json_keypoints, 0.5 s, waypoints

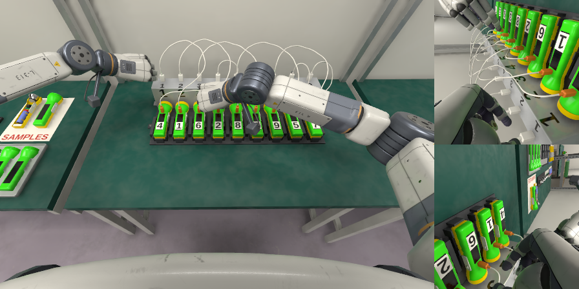R 592 18 159, 70 2 -71, -17 98 -13, 10, tips 15 29 124, 15 65 125, 7 43 74, -10 40 66, -22 39 59. L 692 235 187, 73 -2 -68, 5 100 3, 10, tips 15 -29 124, 15 -64 125, 6 -44 75, -10 -40 66, -21 -39 59. Base. Head 0 55. Camera 122 0 605, 57 0 -82, 0 -100 0
{"right": {"points": [507.8, 14.8, 245.0, 594.3, 3.3, 161.3, 589.3, 32.2, 157.4], "thumb": [15.2, 29.4, 124.2], "index": [15.0, 64.6, 125.5], "middle": [6.7, 43.5, 73.8], "ring": [-9.9, 39.8, 65.7], "little": [-21.7, 38.9, 59.1]}, "left": {"points": [604.0, 236.9, 268.9, 692.3, 249.4, 187.3, 690.8, 219.9, 186.5], "thumb": [15.4, -29.4, 124.3], "index": [15.1, -64.3, 125.2], "middle": [5.9, -43.7, 74.5], "ring": [-9.7, -40.1, 66.2], "little": [-21.5, -38.8, 59.2]}, "base": [0.0, 0.0, 0.000], "head": [0.001, 0.961]}

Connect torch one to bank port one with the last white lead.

{"right": {"points": [494.7, -100.2, 288.6, 571.5, -114.1, 196.2, 562.8, -86.1, 189.7], "thumb": [15.2, 28.4, 124.2], "index": [15.4, 65.1, 125.5], "middle": [6.6, 43.5, 73.9], "ring": [-10.2, 40.2, 65.7], "little": [-21.3, 39.0, 58.4]}, "left": {"points": [562.5, 263.9, 288.1, 641.9, 277.3, 197.9, 635.3, 248.9, 192.8], "thumb": [15.3, -29.6, 124.3], "index": [15.1, -63.8, 125.2], "middle": [5.7, -44.0, 74.7], "ring": [-9.8, -40.2, 65.7], "little": [-21.1, -38.8, 58.4]}, "base": [-0.1, -0.7, 0.000]}
